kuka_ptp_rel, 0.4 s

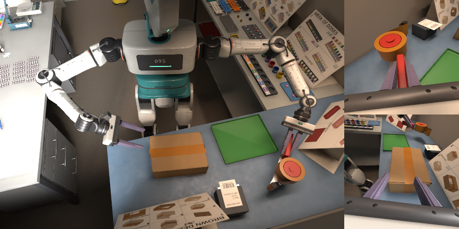R joints 74 64 -81 110 -53 52 -60, 424 -95 182, 1 82 -57, 100 -1 0, 76. L joints 87 95 -111 73 -20 45 -87, 482 588 114, 73 -36 -58, -43 -90 1, 22. Torso joints 378. Base. Camera 877 56 1086, -54 -1 -84, 1 100 -1

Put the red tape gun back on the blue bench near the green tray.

R: PTP_REL {A1 0.05, A2 0.04, A3 0.00, A4 0.17, A5 -0.16, A6 -0.03, A7 0.19}
L: PTP_REL {A1 -0.06, A2 0.01, A3 -0.31, A4 -0.08, A5 0.87, A6 -0.07, A7 -0.91}
L: GRIP(0.2)
SET_base({forward 8.3, left -0.8, turn_left -6.65})
